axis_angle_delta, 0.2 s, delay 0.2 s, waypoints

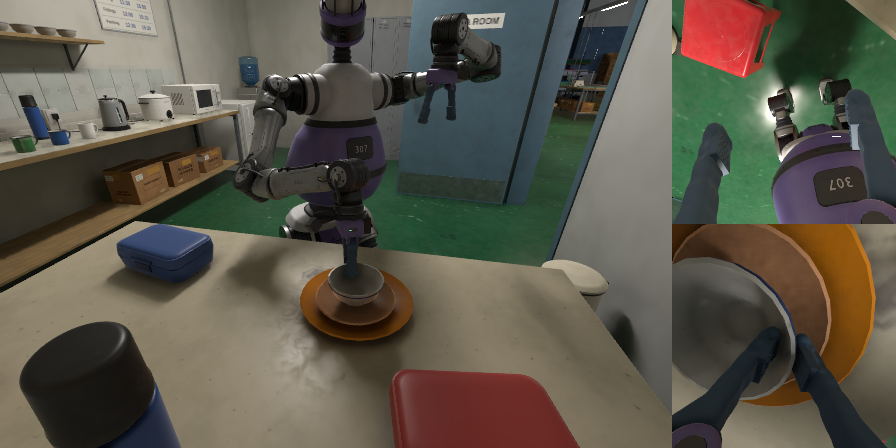R 593 -336 57, 19 -9 -98, -90 39 -21, 8. L 441 60 337, 0 0 -100, 0 -100 0, 100. Camera 1060 -664 454, -76 47 -44, 53 85 0

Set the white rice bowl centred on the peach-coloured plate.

right position: 0.0 0.0 -0.6; rotation: 0.19 -0.92 0.34 0.1; gripper: 3.2
left position: 0.0 0.0 0.0
